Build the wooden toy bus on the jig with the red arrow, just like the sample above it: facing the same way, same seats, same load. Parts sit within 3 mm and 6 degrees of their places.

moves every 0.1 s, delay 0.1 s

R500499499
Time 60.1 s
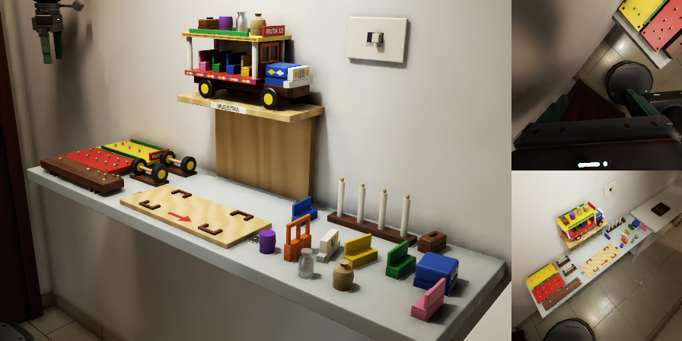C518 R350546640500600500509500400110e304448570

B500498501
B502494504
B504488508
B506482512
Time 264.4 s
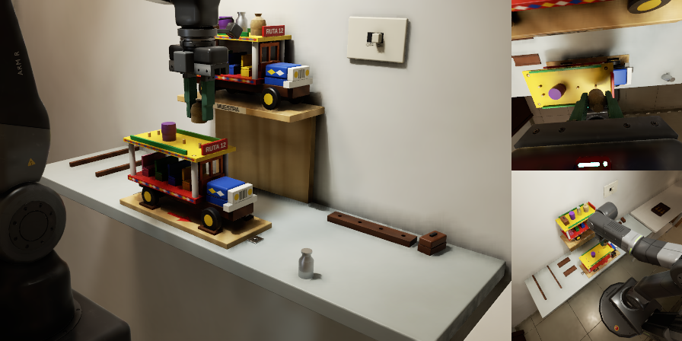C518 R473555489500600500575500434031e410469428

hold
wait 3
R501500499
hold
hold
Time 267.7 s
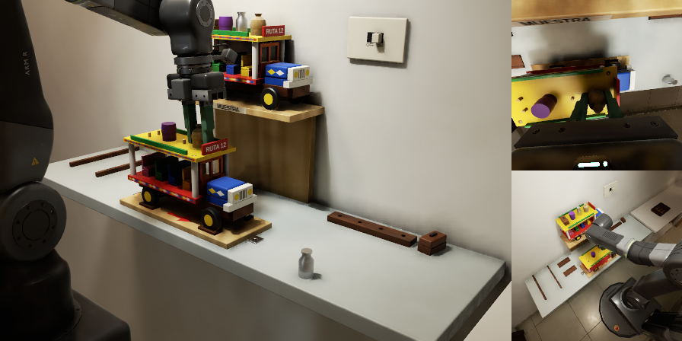C518 R474568489507600494575491435031e412469432

hold
hold
hold
hold
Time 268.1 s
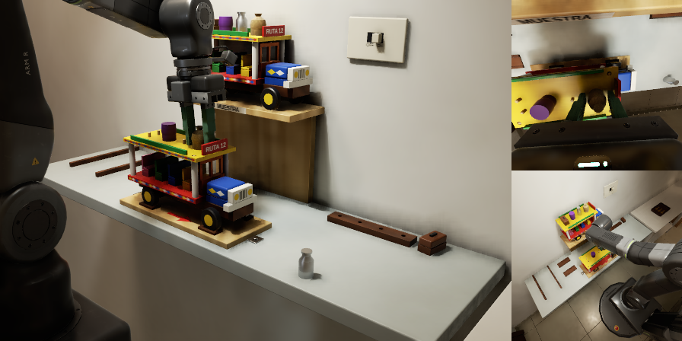C518 R473568489507600494575491435040e412469432

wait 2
R500491500
R500480500
R500471500
R501468498500499500496
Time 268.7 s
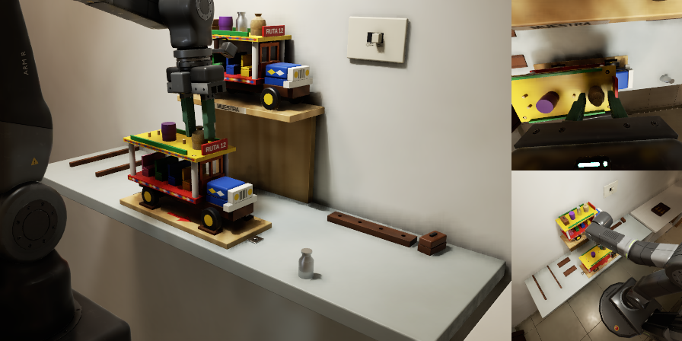C518 R473560489507600494575491435040e411469429

R508475489500498501500
R517485478500497501500
R527497468501496501500
R533507462501495501500
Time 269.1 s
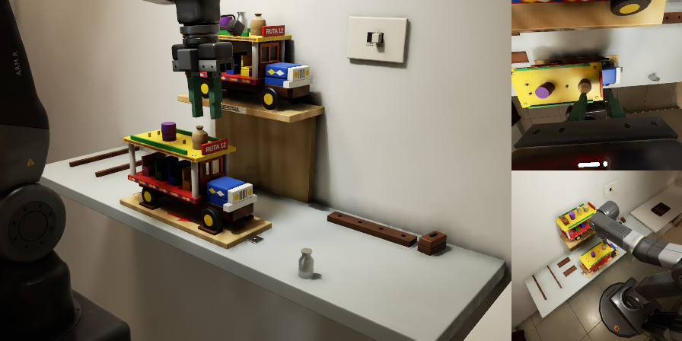C518 R480553481506600496578493438036e409469427

R534516459500495502500
R534521459500495502500
R533525460501494501500
R533528461501494500500
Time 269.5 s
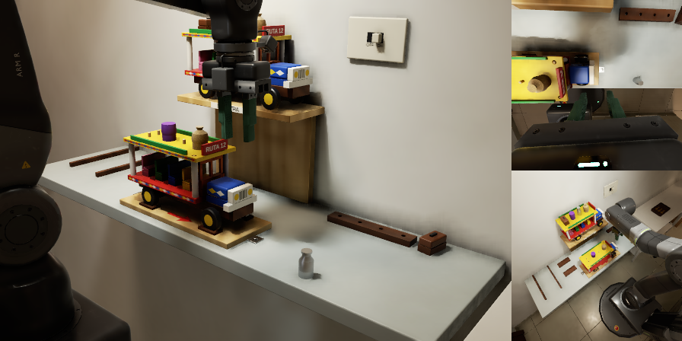C518 R494560465503600497583496444036e413469430

R532531462500495501500
R531533463500496501500
R530534464500495501500
R528534465500495500500
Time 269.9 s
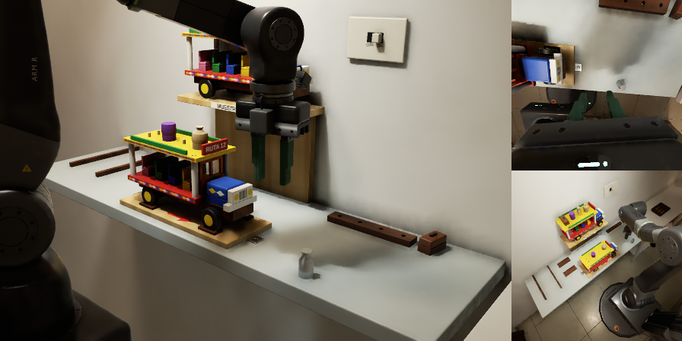C518 R508574449501600499587499450036e425471434

R526534468501496500500
R522532472501497500500
R515525482500498500500
R507518492499498500500
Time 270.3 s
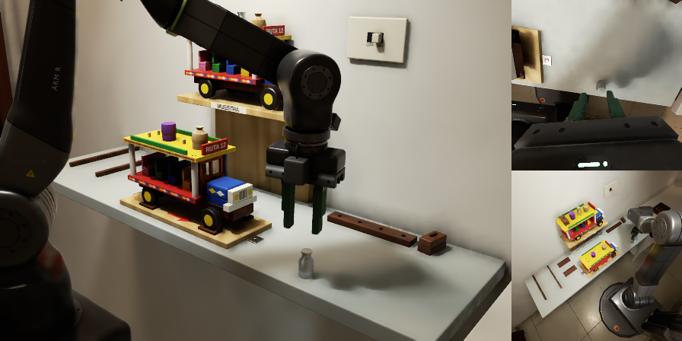C518 R519588436499600501589501455036e442475435

R502510497
hold
hold
hold
hold
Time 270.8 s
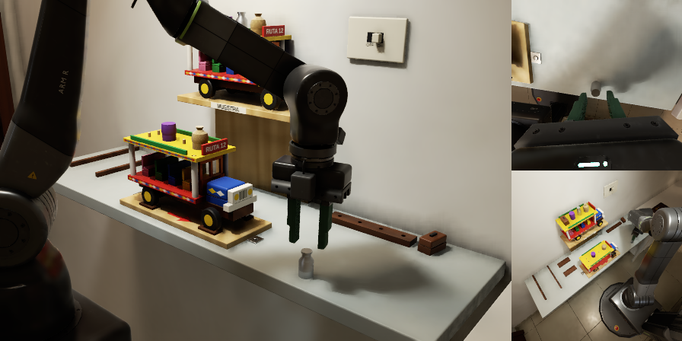C518 R520592434500600500590500456036e447476435

hold
R498499501
hold
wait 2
R499507501
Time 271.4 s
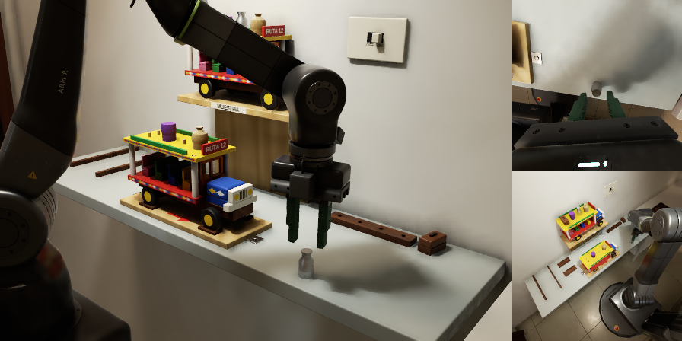C518 R520592435500600500590500456036e447476435

R499515501
R499521501
R499522500
R499520500
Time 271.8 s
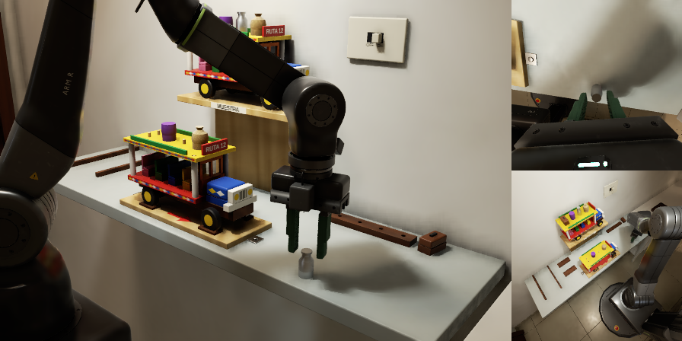C518 R520599435499600500590500456036e452479437

R499516500
R498509500
R499503500
hold
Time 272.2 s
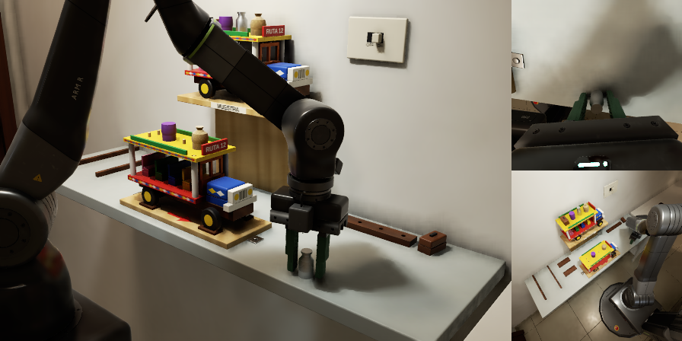C518 R520605435499600500590500456036e455480437

R499499500500500499464
hold
hold
hold
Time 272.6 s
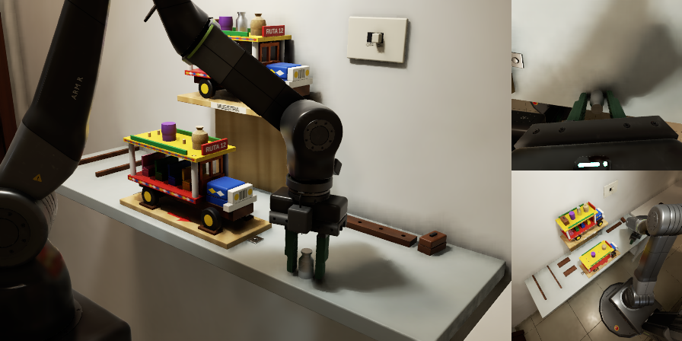C518 R520605435500600500590500456036e455480437

hold
hold
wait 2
R499489501
R499477501
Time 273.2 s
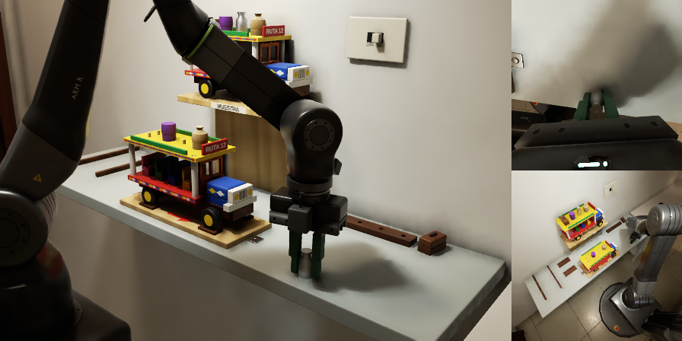C518 R520604435500600500590500456023e455480437

R498467501
R496461503
R492457508500498500500
R486457514500496500500
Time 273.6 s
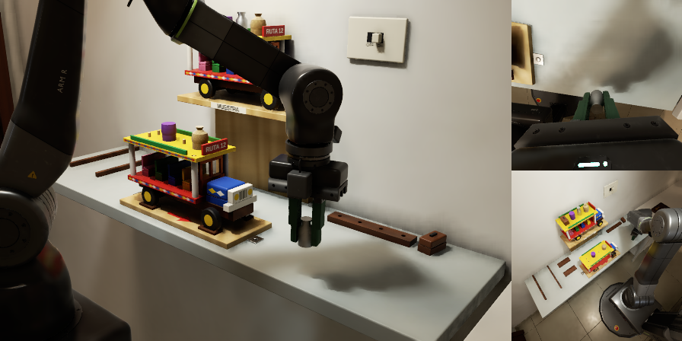C518 R519589436501600500590499457023e446476435

R480458521500495501500
R476459527500494501500
R472461532500492500500
R468463536501491500500
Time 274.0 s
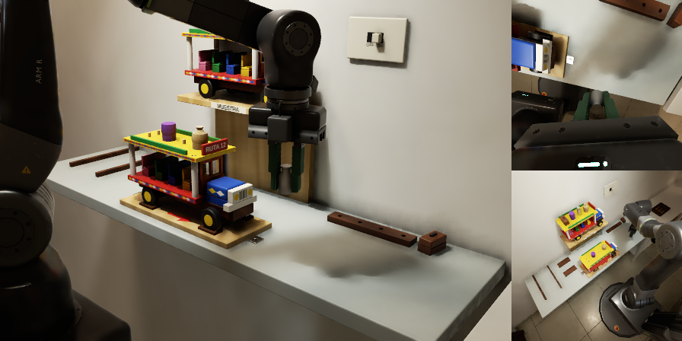C518 R508569448501600500594499466023e425471433

R465465539501491501500
R464467540500490501500
R463470542500490501500
R462473543501490501500
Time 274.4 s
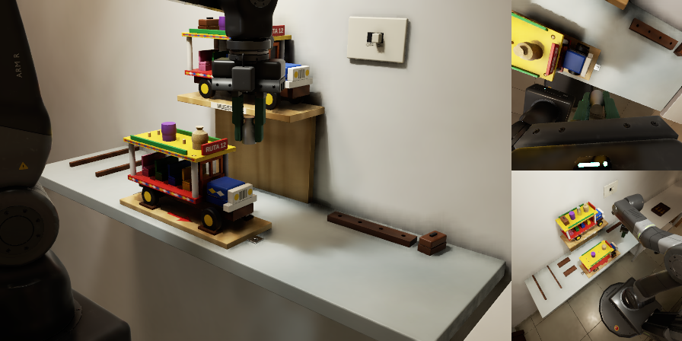C518 R495556463501600499598499479023e414469430

R462478544501489501500
R461482545501489501500
R461487544500489501500
R463494542500490501500
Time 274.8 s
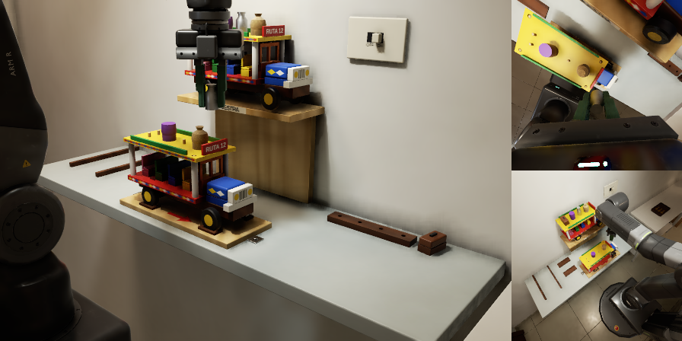C518 R476546484500600499600500497023e407469424

R469508536501491501500
R476520528501493501500
R486523516
R495521507501499500500
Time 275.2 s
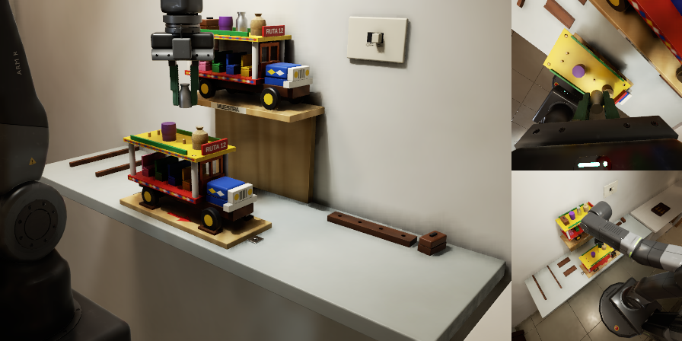C518 R465551496500600500600500507023e409469426

R499513502
hold
hold
hold
hold
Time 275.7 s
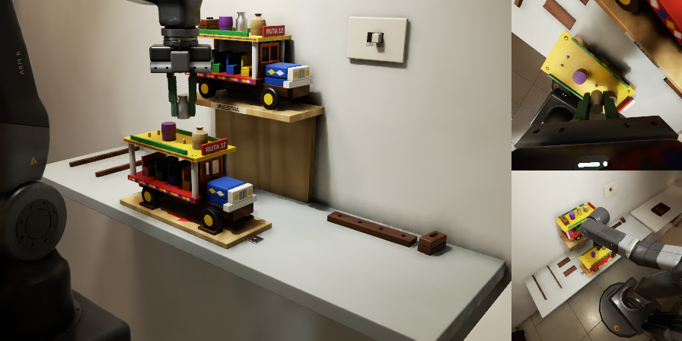C518 R465555496500600500600500507023e410469427

hold
R500500499
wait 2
R501500500
hold
R500502500
R499510500
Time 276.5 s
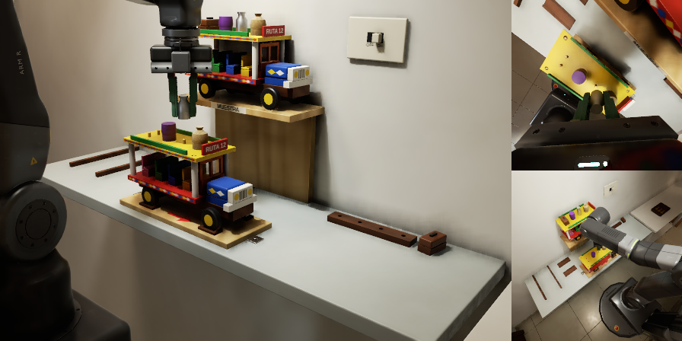C518 R465555497500600500600500507023e410469428

R499519500499499500500
R499521501
R499519500
R500513500
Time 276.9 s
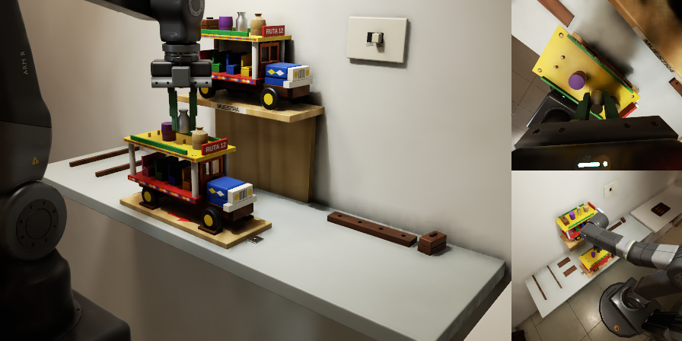C518 R465563497500600499600500508023e411469430

R500507500
R500504500
R499503499
hold
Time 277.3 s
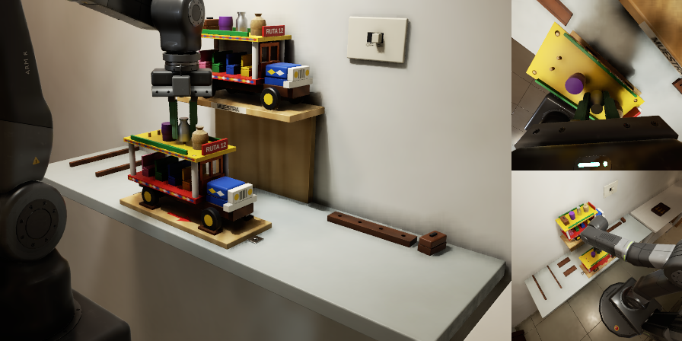C518 R465567497500600500600500508023e412469432

hold
R500500500
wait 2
R500502500
R500505500500500500514
R500504499500500500510
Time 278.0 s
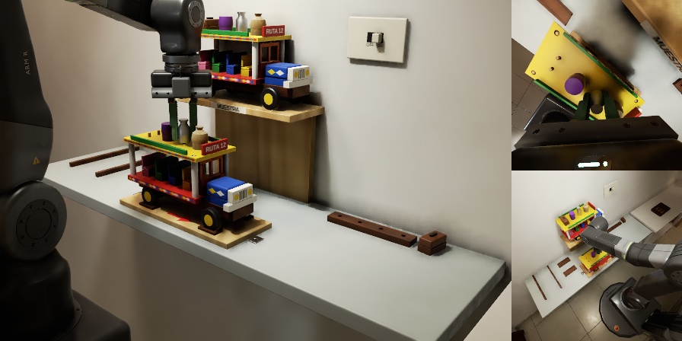C518 R465567497500600499600500508023e412469432

hold
hold
hold
hold
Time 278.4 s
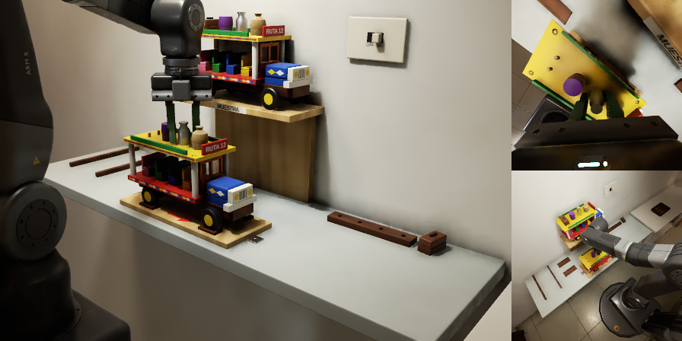C518 R465568497500600500600500508033e412469432

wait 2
R500490500
R500478500
R502466499501501500500
R506459496501502499500
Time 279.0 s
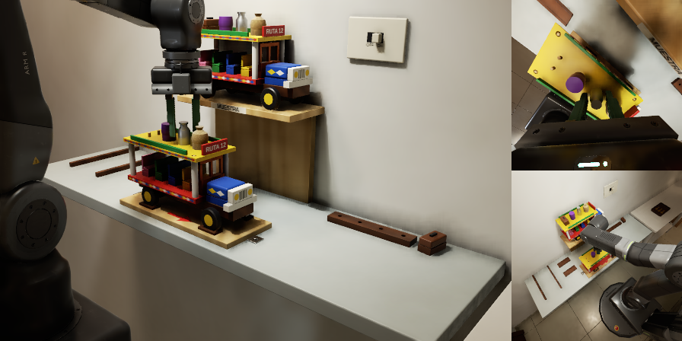C518 R465562497500600500600500508033e410469429

R518464489501505498500
R531474483502509497500
R542487478503512497500
R548498474504513496500
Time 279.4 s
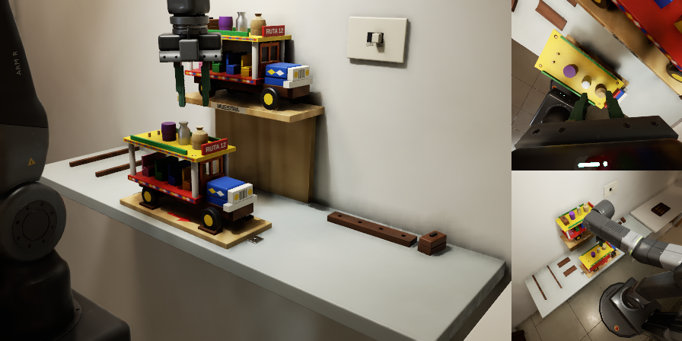C518 R475548491503600503600497497033e409469427

R550507473504514496500
R551511473505514495500
R553516475505514495500
R553519477505514496500
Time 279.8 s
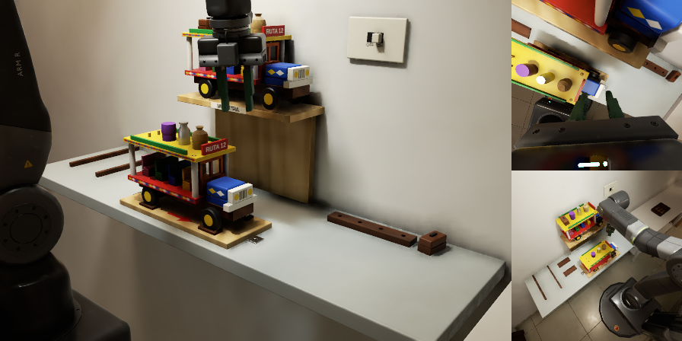C518 R497551480510599509597492476033e415470431

R553521480505513496500
R553523482505513496500
R553525483505513497500
R553526484505512497500
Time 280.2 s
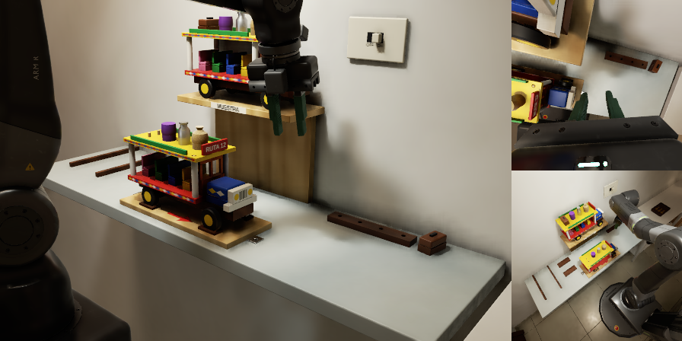C518 R521560471516598514590491457033e430472438

R553526486506512497500
R553527487506512497500
R553528487506512497500
R552528488506512497500
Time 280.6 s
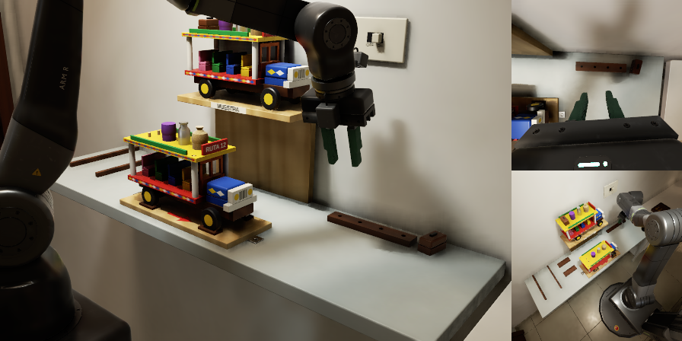C518 R544572465522596519580493440033e450478441

R552529489506512497500
R551529490506511498500
R548528491506510498500
R542527492506509498500
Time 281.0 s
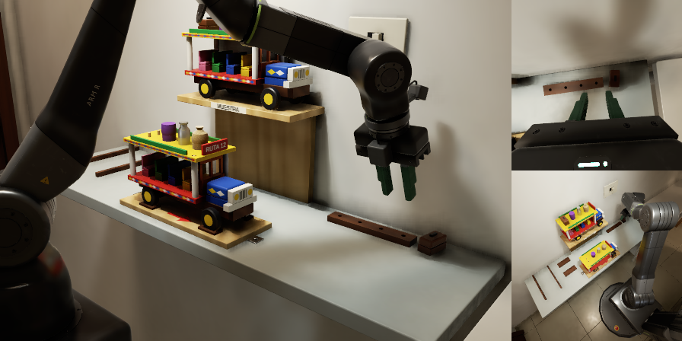C518 R567585460528593523568498427033e470489442

R528523495504506498500
R515517498502503499500
R505509500
R500503500500501499500
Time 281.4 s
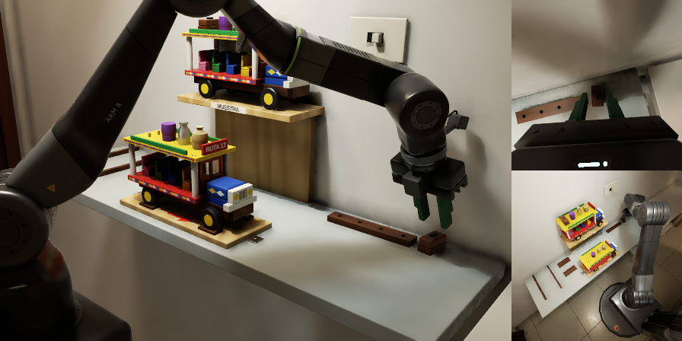C518 R579594458531592526563501422033e478496442

hold
hold
hold
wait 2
R498498501
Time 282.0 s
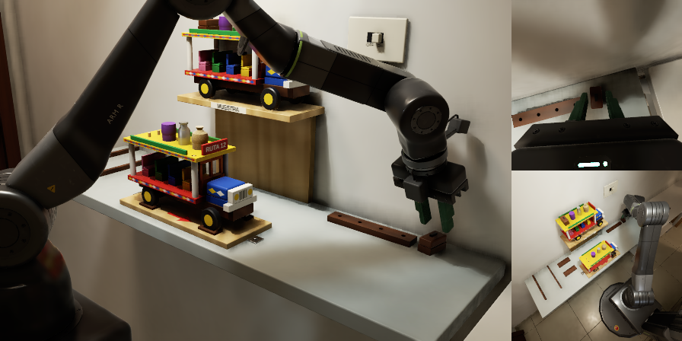C518 R579594458532591525562500422033e478495442

hold
hold
hold
R499506500
R498514500
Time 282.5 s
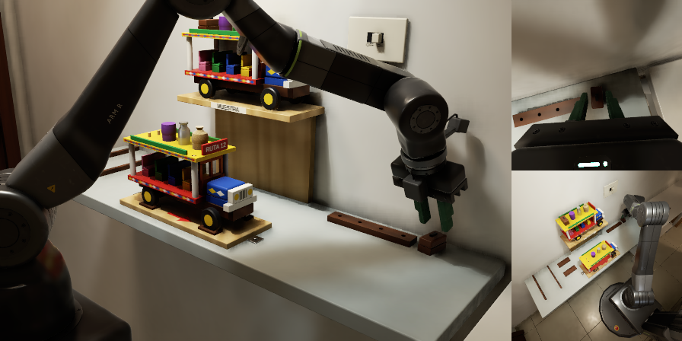C518 R578594458532591525562500422033e478495442

R499517500
R499514501
R498507500
R498501500
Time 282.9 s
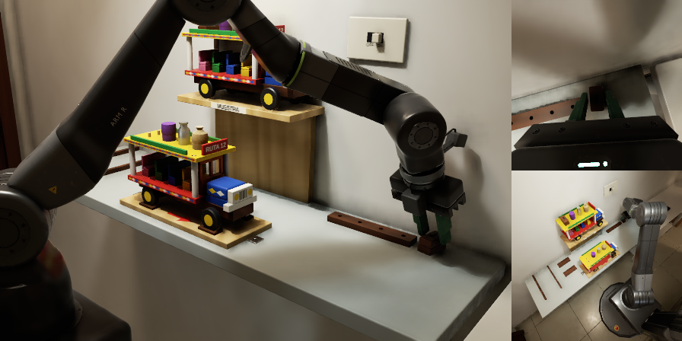C518 R578601459532591525562500422033e481498443

hold
R499499500500499500467
hold
hold
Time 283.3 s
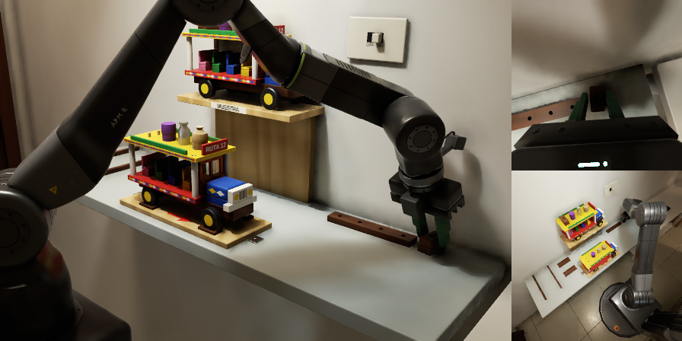C518 R578601459531591526563500422033e481498443

hold
hold
hold
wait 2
R498490500
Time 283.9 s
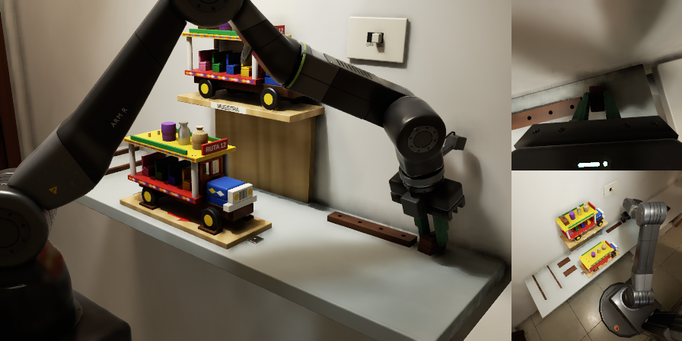C518 R578601459531591526563500422025e481498443

R497481499
R493475496
R488474494
R477473498
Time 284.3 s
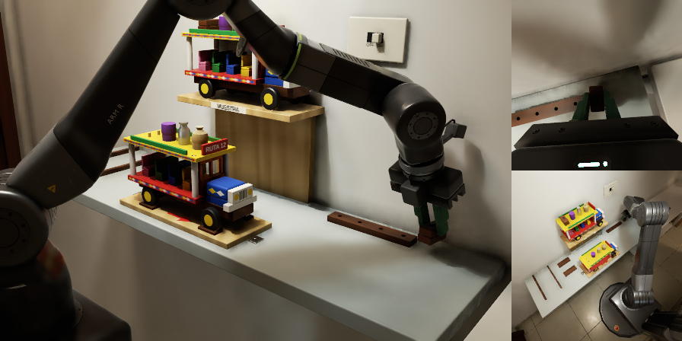C518 R577595458531591526563500422025e477495442

R466473504500499500500
R455473511500498500500
R449473515
R447474516500498501500
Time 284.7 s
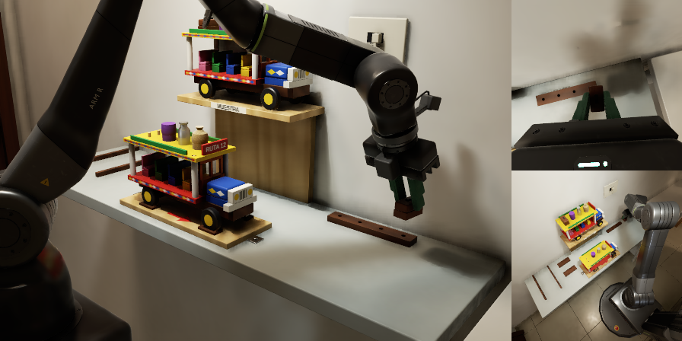C518 R560582460532591526564500423025e457482440

R447475517500498501500
R446475518500498500500
R446475519500497500500
R446476519
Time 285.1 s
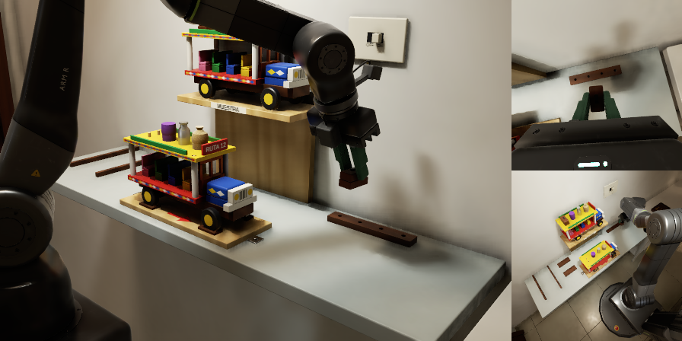C518 R537571468531591527566500425025e435473437

R446477520500498501500
R446478521500497501500
R447479522
R447479523500498500500
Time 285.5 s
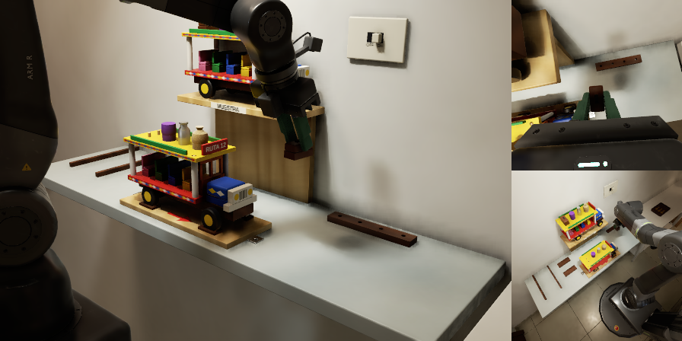C518 R516562475530591528568500427025e419470432

R447480524500497500500
R447482525501497501500
R448483527501497501500
R448485529
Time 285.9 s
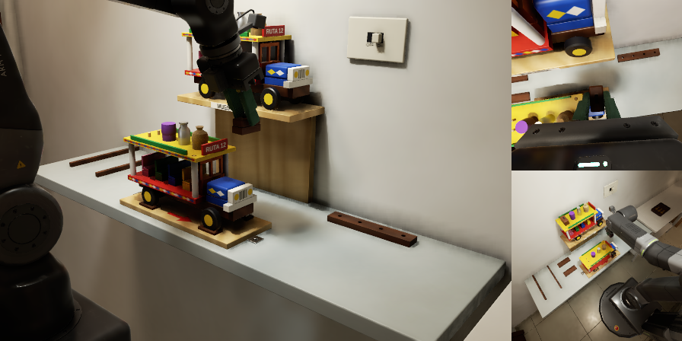C518 R490553486529591529571500430025e401470417

R449487531500498501500
R451490531500497501500
R452493531500497501500
R455498530501497501500
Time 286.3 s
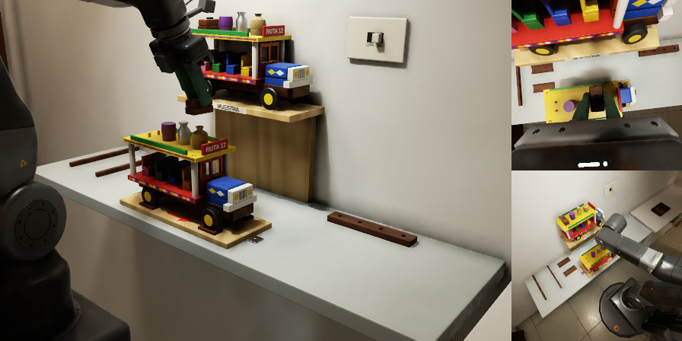C518 R471548498528591529573499432025e401471409

R458503528
R464511525500498501500
R471518520
R483521513
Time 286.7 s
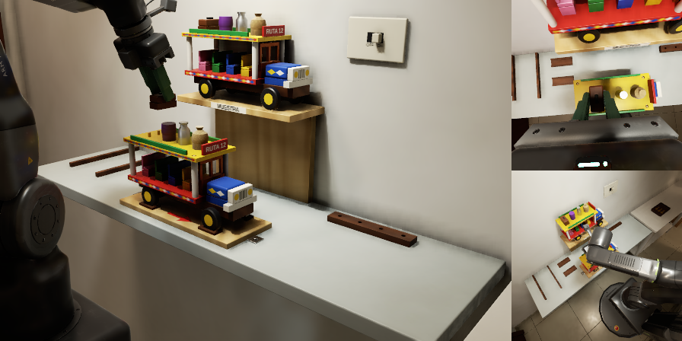C518 R452550509527591530575500434025e406471408

R493519506501499500500
R498511502
hold
hold
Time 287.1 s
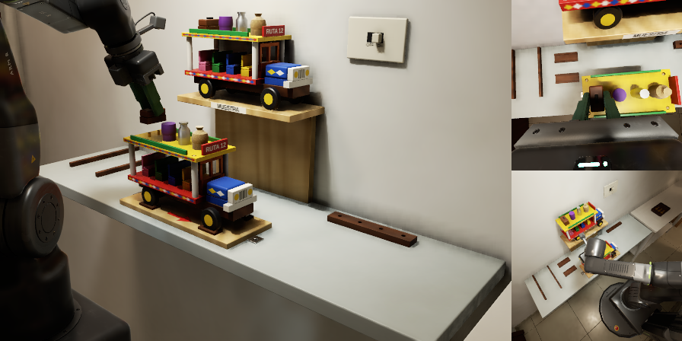C518 R447557512526591531576500435025e408470412

hold
hold
R501500500
R502501500
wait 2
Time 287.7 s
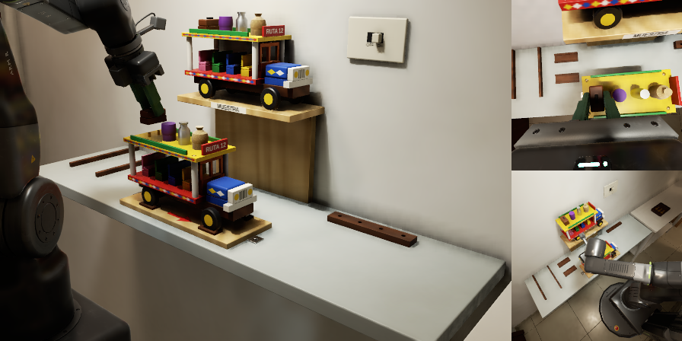C518 R448557512526591531576500435025e408470412

hold
R499504501
R499508501499500501500
R500509501
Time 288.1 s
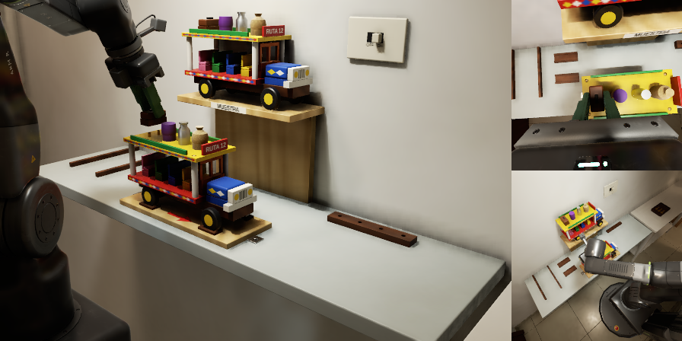C518 R448558513526591531576500435025e408470413

R500508500
R500507500
R500505500
R500504500
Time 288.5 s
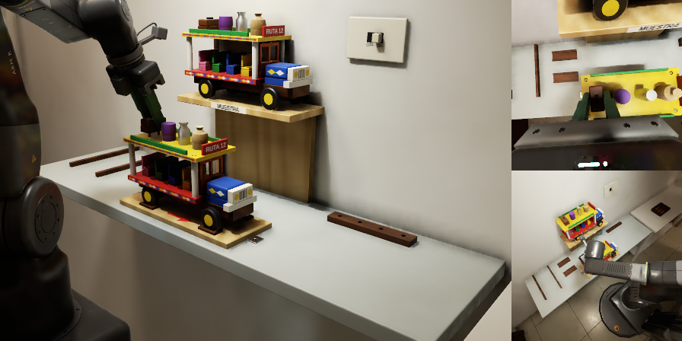C518 R448562513526592530576500435025e408470415

R500503500
hold
hold
hold
R500503499
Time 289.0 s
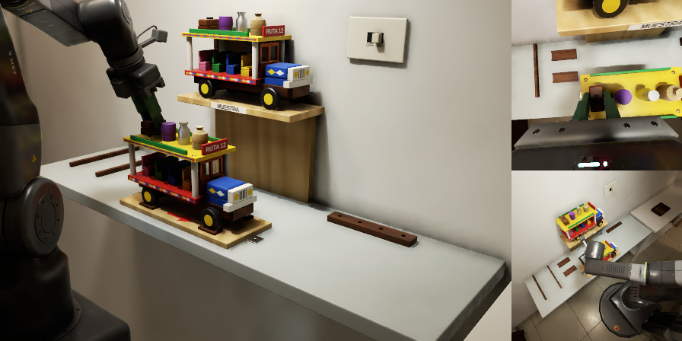C518 R447563513526592530576500435025e408470416

R500505500500500500515
R501504500500500500510
hold
hold
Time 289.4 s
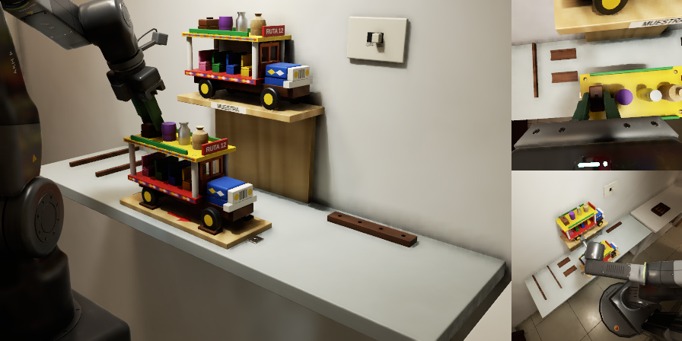C518 R448564513526592530576500435027e408470417

R500500500
hold
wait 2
R500491500
R499482499
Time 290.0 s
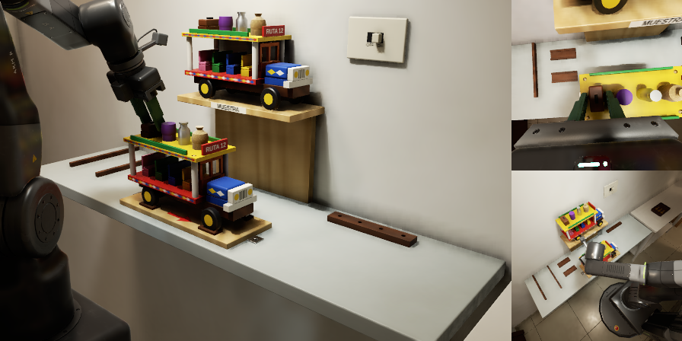C518 R448564513526592530576500435035e408470416

R495478494498501501500
R490477488496501503540
R481479478493500507540
R473481469489499510540
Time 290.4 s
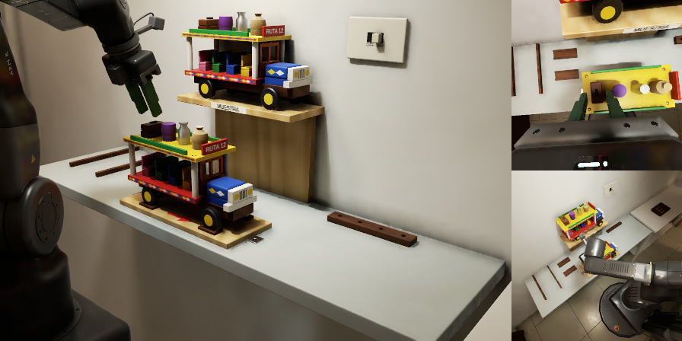C518 R444554509523594526575500434035e408471408

R468484464487500511540
R467489463487500511540
R470494466488500510537
R475497471490500509500
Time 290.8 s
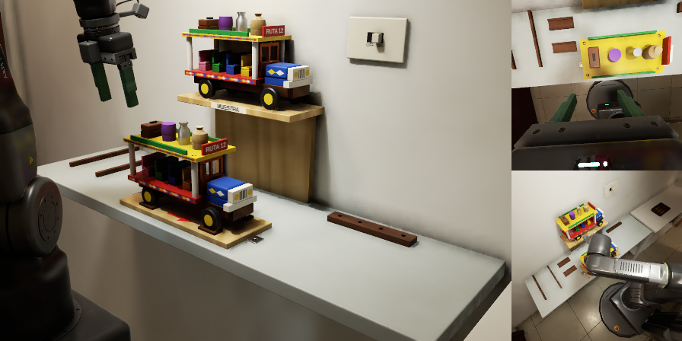C518 R432549495510599511576500434087e409473400

R483503481493500507500
R491507490496500504500
R497506496
hold
